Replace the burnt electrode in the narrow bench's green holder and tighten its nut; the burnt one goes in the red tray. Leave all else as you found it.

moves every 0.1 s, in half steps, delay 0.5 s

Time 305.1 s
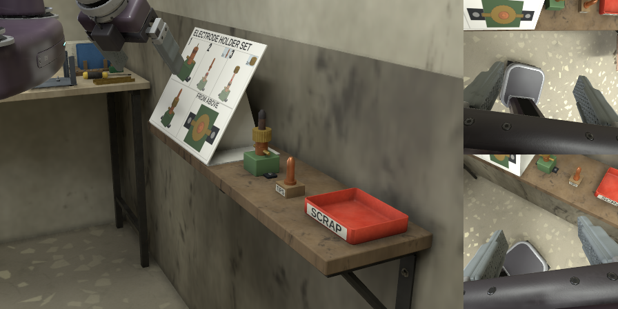C519 R469541471531573561590498456094e431432438 L453534563537590478520469407094e406425545

hold
B502500505
B508500518
B516500534
L506500501 B523500548
R510502503 B528501559
B530501564
B530501564
B527501558
B522501548
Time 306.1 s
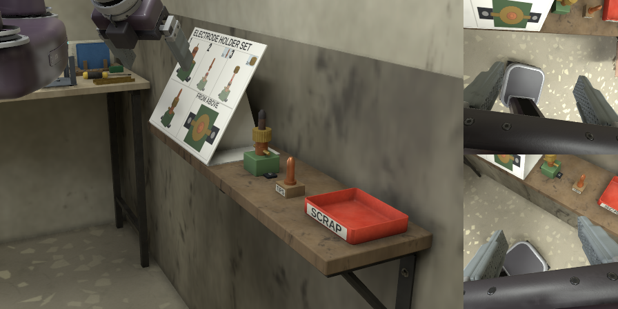C519 R475540480525573564594498465094e442432443 L451533570540590482528469409094e406425547

B516500534
B508500517
L496498495
hold
hold
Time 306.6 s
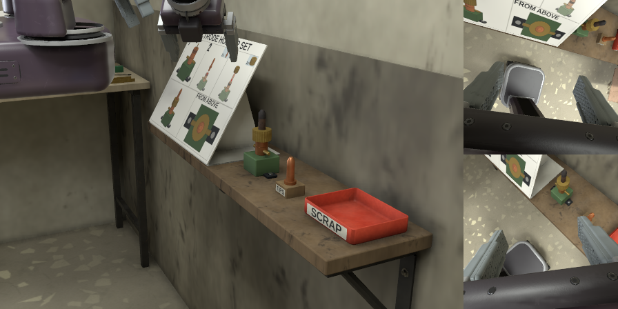C519 R491541503510573567599498487094e464432460 L447534585542590491548469418094e407425553

hold
hold
R502502501 L502502501
R500512500e500512500 L500512500e500512500
R498528499e500530500 L498528499e500530500
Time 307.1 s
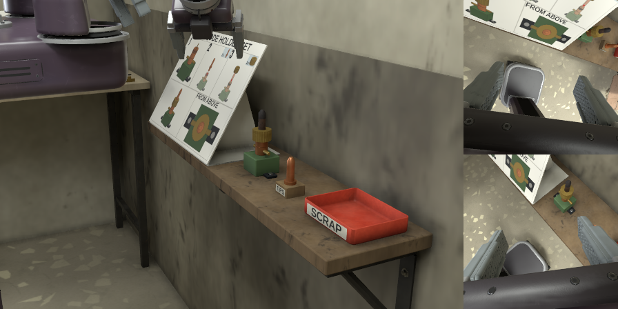C519 R491540506508573568599498490094e467432462 L445534587543590492550469419094e407425554

R498542499e502542501 L499540497e500540500
R498546499e504546500 L499546497e502544504
R500546500e504546500 L500546500e501544506
R501540498e498540499 L500540500e499542497
R499524497e489528498 L500524500e496532491
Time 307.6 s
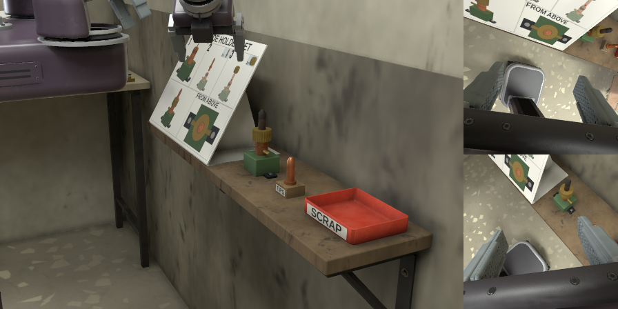C519 R491544506508573568599498490094e468435462 L445537587543590492550469419094e407428554

R498508499
hold
hold
hold
hold
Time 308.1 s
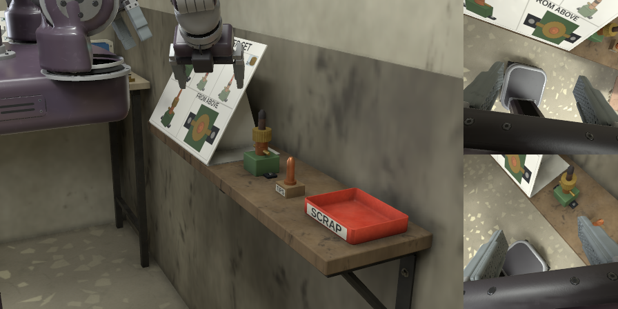C519 R491555506508573568599498490094e467446462 L445548587543590492550469419094e407440554

R500508500489482491471 L513504487506530502466
R501516503479464484500 L528508475513560501500
R502518504476458482500 L535510470517576499500
R503518502475458480500 L535512468515582498500
R503518502476458478500 L534512465517586496500
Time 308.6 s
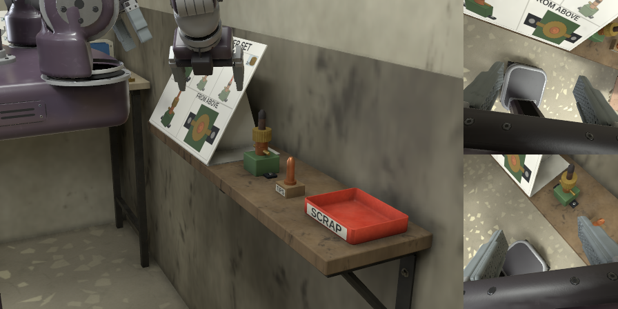C519 R491555506508573568599498490094e467446462 L445548587543590492550469419094e407440554

R502518501476458478500 L533510462515586495500
R503516502476458478500 L531510458513586494500
R503516502476458478500 L530510460514586492500
R505518503479458477500 L530510460513586491500
R508516503480458476500 L530510460511588490500
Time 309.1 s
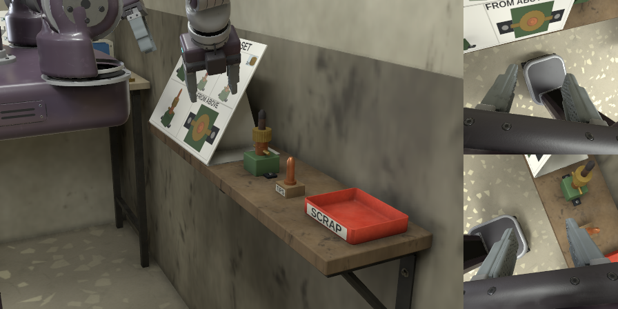C519 R492560507500586552594482530065e468446467 L454552579532592479485483403060e413442558

R505516503480460476500 L530512460509588489500
R505516503480460476500 L530512460510586488500
R505516503480458476500 L529510462509586486500
R507516504483458475500 L531510463507586488500
R507516507483458475500 L531510463506586487500
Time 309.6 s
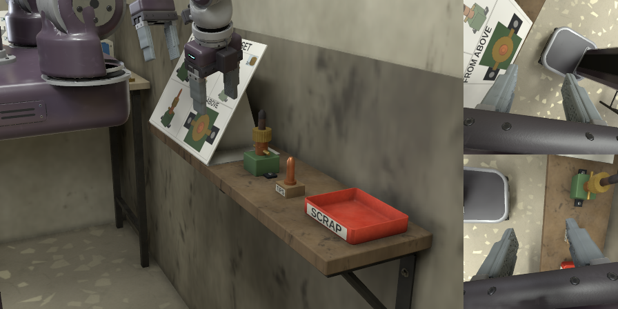C519 R493566508503595532568475568065e469447473 L463555569516594471417497444060e422444559

R507514507483458475500 L532510461506586487500
R507516507486458474500 L534512465506586487500
R507516507487458475500 L536512466504586486500
R506516509487456475500 L539512465504586486500
R507516511488456474500 L541512469504586486500
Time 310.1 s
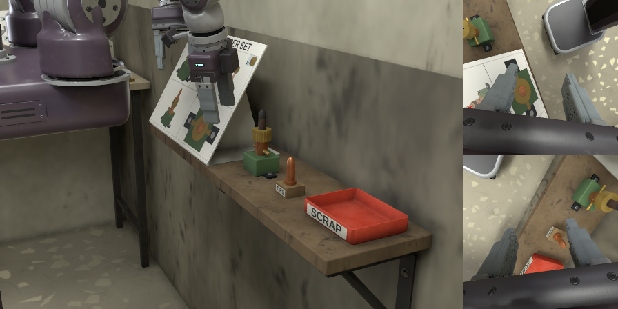C519 R495571510516597518529478593065e468450480 L471558558502596471403509523060e432448557

R509516513491456473500 L546512472504586486500
R508518514493456474500 L549512474504586486500
R506520516494454475500e502528515 L553512477505586484500
R506520516497454475500e513528527 L557512481503584483500
R508524521503454476500e518534521 L563514486504584486500e517512492
